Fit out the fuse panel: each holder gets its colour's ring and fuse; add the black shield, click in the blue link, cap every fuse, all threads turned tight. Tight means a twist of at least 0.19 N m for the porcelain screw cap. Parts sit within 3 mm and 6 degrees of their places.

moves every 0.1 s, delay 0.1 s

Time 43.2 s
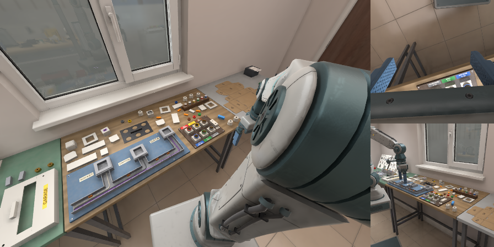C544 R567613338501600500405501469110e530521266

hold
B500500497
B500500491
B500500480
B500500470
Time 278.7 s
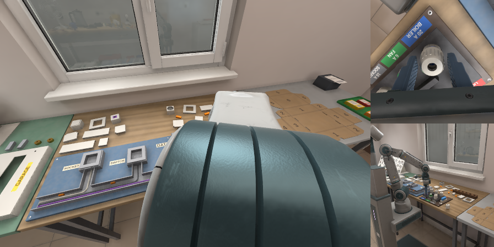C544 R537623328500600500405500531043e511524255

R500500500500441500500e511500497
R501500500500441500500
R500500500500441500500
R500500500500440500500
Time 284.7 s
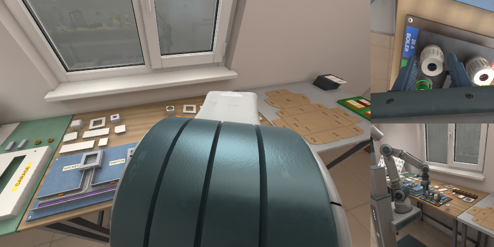C544 R537624328501600500436500577043e506524257

R500500500500441500500
R500499500500440500500
R500500500500440500500
R500500500500441500500
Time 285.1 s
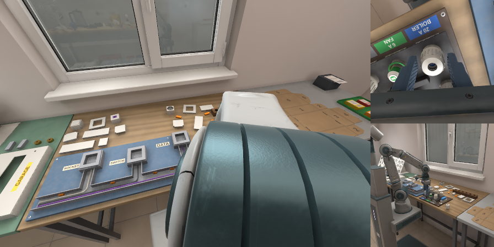C544 R537623329501600500400501498043e513523255

R500500500500441500500e510499498
R500500500500440500500
R500500500500440500500
R501500500500441500500
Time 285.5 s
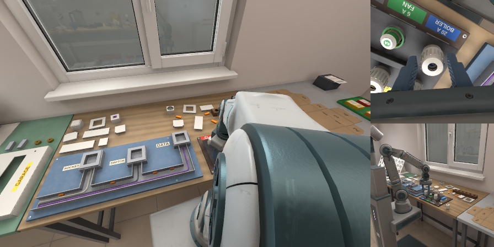C544 R537624329500600500439500420043e518523254

R500500500500441500500
R500500500501441500500
R500500500501440500500e509501497
R500500500500444500500
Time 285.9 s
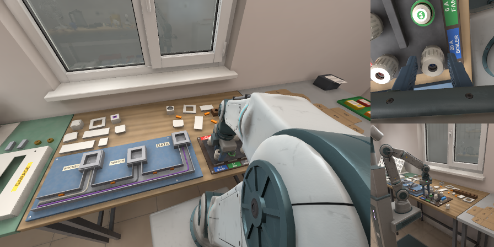C544 R537624329500600500524500403043e524523252

R500500500500466500500
R500500500500488500460
R500500500500498500460
R500500500500500500460
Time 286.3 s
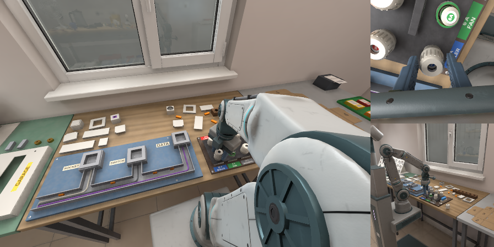C544 R537624329500600500562500422033e526523252

hold
R500500500500505500500
R500500500500525500500
R500500500500547500500
